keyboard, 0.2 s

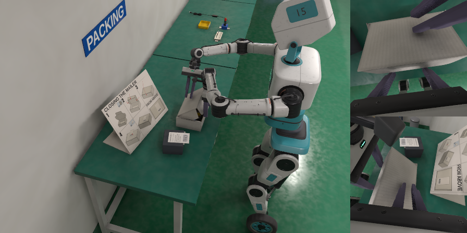R 84 1208 1487, -18 81 -56, -96 -1 29, 19. L 194 1249 1411, 3 100 -1, 29 0 96, 90. Base. Camera 1341, 0 68 73, 100 0 0

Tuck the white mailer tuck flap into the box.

R> d1 f1 L> a5 f1 w2 j1 x1
